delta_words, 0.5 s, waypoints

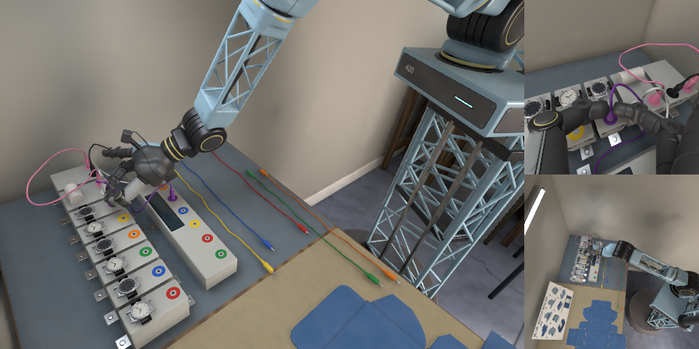R -319 512 550, -80 55 -25, -29 1 96, 3, tips 0 -15 158, 30 125 157, 0 12 160, -30 125 156. Base. Camera 612, 6 61 79, 100 -9 0

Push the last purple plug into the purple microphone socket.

R left 1 down 11 close 3t500521486i500490508m500468476r500491508 B500500500
